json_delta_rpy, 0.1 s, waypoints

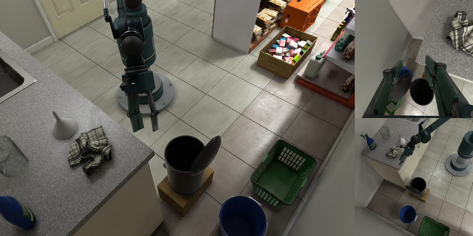R 139 -1131 1021, 7 -62 -78, -85 37 -37, 73. Camera 249 -1735 1837, 2 61 -79, 100 -7 -3

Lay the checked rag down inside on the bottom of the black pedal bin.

{"arm": {"position": {"x": -53.9, "y": -6.9, "z": 11.0}, "rotation": {"roll": -3.6, "pitch": 7.4, "yaw": -0.2}}}
